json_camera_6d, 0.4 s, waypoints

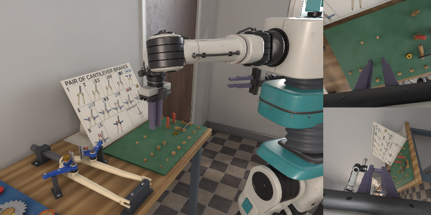R 334 -120 1162, -97 8 -22, -1 93 37, 22. L -26 70 961, -2 93 36, 63 -27 72, 25. Base. Camera 513, 1 -93 -37
{"right": {"position": [0.334, -0.120, 1.162], "rotation": [-0.234, -0.366, 0.900, -0.013, 0.927, 0.374], "gripper": 0.022}, "left": {"position": [-0.026, 0.070, 0.961], "rotation": [-0.773, -0.246, 0.585, 0.634, -0.268, 0.725], "gripper": 0.025}, "base": [0.000, 0.000, 0.000]}

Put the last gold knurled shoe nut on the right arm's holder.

{"right": {"position": [0.334, -0.120, 1.162], "rotation": [-0.234, -0.366, 0.901, -0.012, 0.928, 0.373], "gripper": 0.022}, "left": {"position": [0.049, 0.078, 1.038], "rotation": [-0.964, -0.111, 0.242, 0.265, -0.352, 0.898], "gripper": 0.025}, "base": [0.000, 0.000, 0.000]}
